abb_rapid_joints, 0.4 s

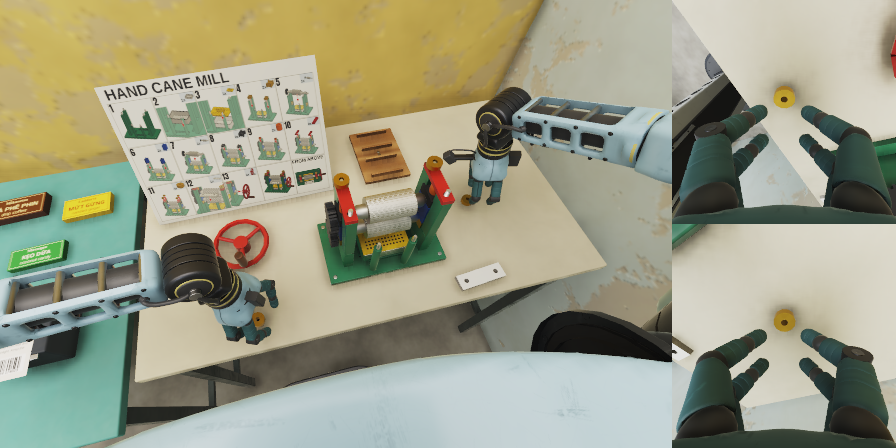R joints 73 64 -100 82 -104 72 -133, 458 -442 54, -8 -19 -98, 92 -40 0, 34, tips 19 -25 131, 19 25 131, -19 25 131, -19 -26 131. L joints 58 47 -96 125 -118 69 57, 291 87 53, -9 -19 -98, 92 -39 -1, 34, tips 18 25 131, 19 -25 131, -19 -26 131, -19 26 131. Torso joints 766. Base. Camera 118 -17 649, 48 -12 -87, -23 -97 0
T_ROB_R: MoveAbsJ [73.1,63.6,-100.2,82.4,-103.6,72.4,-132.6], vmax, fine, tool0;
T_ROB_R: g_MoveTo 34.4;
T_ROB_R: Set_thumb [18.5,-25.4,130.7];
T_ROB_R: Set_index [18.6,25.2,131.0];
T_ROB_R: Set_middle [-18.6,25.5,130.9];
T_ROB_R: Set_ring [-18.6,-25.6,130.7];
T_ROB_L: MoveAbsJ [58.4,47.5,-96.4,124.7,-118.1,68.7,57.1], vmax, fine, tool0;
T_ROB_L: g_MoveTo 34.1;
T_ROB_L: Set_thumb [18.2,25.3,130.8];
T_ROB_L: Set_index [18.6,-25.0,130.9];
T_ROB_L: Set_middle [-18.6,-25.6,130.7];
T_ROB_L: Set_ring [-18.6,25.7,131.0];
Set_torso [765.8];
Set_base [0.0,0.0,0.0];

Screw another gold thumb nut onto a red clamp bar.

T_ROB_R: g_MoveTo 34.6;
T_ROB_R: Set_thumb [18.5,-25.5,130.7];
T_ROB_R: Set_index [18.6,25.4,131.0];
T_ROB_R: Set_middle [-18.6,26.0,130.8];
T_ROB_R: Set_ring [-18.6,-25.7,130.6];
T_ROB_L: MoveAbsJ [55.8,45.4,-98.1,120.7,-121.4,65.9,55.6], vmax, fine, tool0;
T_ROB_L: g_MoveTo 25.9;
T_ROB_L: Set_thumb [18.2,21.3,130.8];
T_ROB_L: Set_index [18.6,-20.0,130.9];
T_ROB_L: Set_middle [-18.6,-21.6,130.7];
T_ROB_L: Set_ring [-18.6,20.7,131.0];
